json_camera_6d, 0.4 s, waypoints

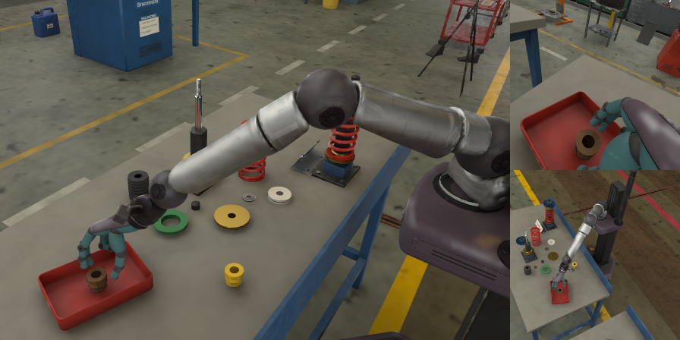R -322 204 925, -22 95 22, -91 -28 30, 55, tips 15 12 124, 23 82 125, 6 82 126, -10 40 66, -21 39 60. Base. Camera 1502, 7 -83 -55
{"arm": {"position": [-0.322, 0.204, 0.925], "rotation": [-0.344, 0.131, -0.930, -0.913, -0.280, 0.298], "gripper": 0.055, "thumb": [0.015, 0.012, 0.124], "index": [0.023, 0.082, 0.125], "middle": [0.006, 0.082, 0.126], "ring": [-0.010, 0.040, 0.066], "little": [-0.021, 0.039, 0.060]}, "base": [0.000, 0.000, 0.000]}

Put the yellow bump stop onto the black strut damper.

{"arm": {"position": [-0.163, 0.188, 0.941], "rotation": [-0.371, 0.123, -0.921, -0.901, -0.287, 0.325], "gripper": 0.056, "thumb": [0.015, 0.011, 0.124], "index": [0.023, 0.083, 0.125], "middle": [0.006, 0.082, 0.126], "ring": [-0.010, 0.040, 0.066], "little": [-0.022, 0.040, 0.059]}, "base": [0.000, 0.000, 0.000]}
